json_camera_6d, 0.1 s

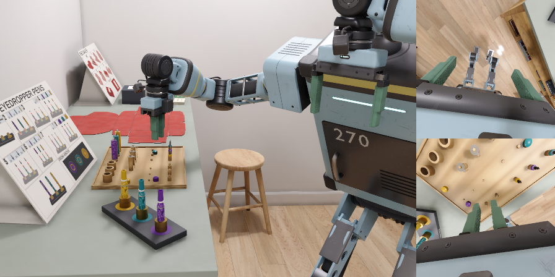R -153 -12 1269, -3 95 31, 43 -27 86, 21. L 254 -48 783, -3 95 32, -71 -24 66, 110. Base. Camera 526, 2 -95 -32
{"right": {"position": [-0.153, -0.012, 1.269], "rotation": [-0.903, -0.159, 0.400, 0.429, -0.268, 0.862], "gripper": 0.021}, "left": {"position": [0.254, -0.048, 0.783], "rotation": [-0.706, 0.211, -0.676, -0.708, -0.244, 0.662], "gripper": 0.110}, "base": [0.000, 0.000, 0.000]}

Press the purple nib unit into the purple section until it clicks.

{"right": {"position": [-0.143, -0.020, 1.320], "rotation": [-0.916, -0.154, 0.372, 0.401, -0.280, 0.872], "gripper": 0.021}, "left": {"position": [0.254, -0.048, 0.783], "rotation": [-0.706, 0.211, -0.676, -0.708, -0.243, 0.663], "gripper": 0.110}, "base": [0.000, 0.000, 0.000]}
